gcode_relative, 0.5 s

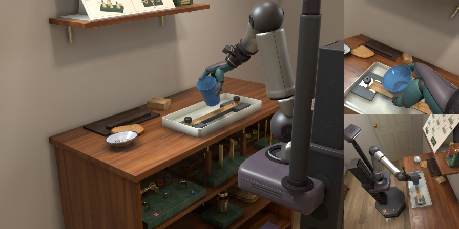R 472 -111 132, 5 33 -94, 100 1 6, 65, tips 16 9 125, 24 89 125, 6 89 125, -10 43 56, -22 42 51. Base. Camera -575 1205 642, 65 -68 -34, -73 -68 -3

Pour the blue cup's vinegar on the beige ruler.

G91 G1 X5.0 Y-75.7 Z-28.7 A-11.0 B2.6 C-0.1 S50.5
